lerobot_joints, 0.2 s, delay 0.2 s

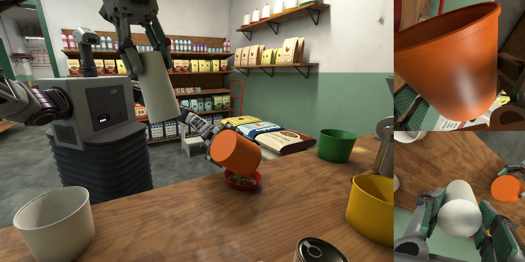R joints 132 50 -98 86 -74 104 -117, 586 -303 382, 26 -2 -96, 43 90 10, 53. L joints 58 28 -68 88 21 9 -15, 702 -104 136, 50 -85 18, 42 42 81, 109. Torso joints 259. Camera 814 -614 369, -36 87 -33, 93 38 -2
{"right_j1.pos": 132.4, "right_j2.pos": 49.6, "right_j3.pos": -98.2, "right_j4.pos": 85.7, "right_j5.pos": -74.4, "right_j6.pos": 104.2, "right_j7.pos": -117.4, "right_grip.pos": 47, "left_j1.pos": 57.5, "left_j2.pos": 28.2, "left_j3.pos": -68.2, "left_j4.pos": 88.0, "left_j5.pos": 21.4, "left_j6.pos": 9.0, "left_j7.pos": -14.6, "left_grip.pos": 97, "t1.pos": 259.1}

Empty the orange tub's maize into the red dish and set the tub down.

{"right_j1.pos": 132.5, "right_j2.pos": 49.6, "right_j3.pos": -98.2, "right_j4.pos": 85.7, "right_j5.pos": -74.4, "right_j6.pos": 104.2, "right_j7.pos": -117.4, "right_grip.pos": 41, "left_j1.pos": 57.8, "left_j2.pos": 28.3, "left_j3.pos": -68.6, "left_j4.pos": 88.2, "left_j5.pos": 20.8, "left_j6.pos": 8.6, "left_j7.pos": -15.2, "left_grip.pos": 96, "t1.pos": 259.1}
